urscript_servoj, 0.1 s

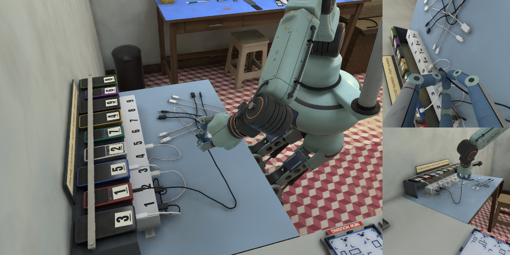R joints -46 39 78 -51 77 -39, 486 277 115, 37 -58 -72, -16 73 -67, 2, tips 0 -9 143, 8 6 148, -8 5 147. Torso joints 203. Base. Camera 659 833 672, -18 -73 -66, -97 24 0
servoj([-0.7994, 0.6783, 1.3610, -0.8950, 1.3409, -0.6888])
rq_move(251)
set_thumb([0.000, -0.009, 0.143])
set_index([0.008, 0.006, 0.148])
set_middle([-0.008, 0.005, 0.147])
set_torso([0.203])
set_base([0.000, 0.000, 0.0000])

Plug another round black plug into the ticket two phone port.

servoj([-0.7822, 0.5969, 1.5126, -1.1212, 1.1514, -0.7743])
rq_move(254)
set_thumb([0.000, -0.008, 0.142])
set_index([-0.005, 0.003, 0.141])
set_middle([0.006, 0.004, 0.140])
set_base([0.000, 0.000, -0.0002])
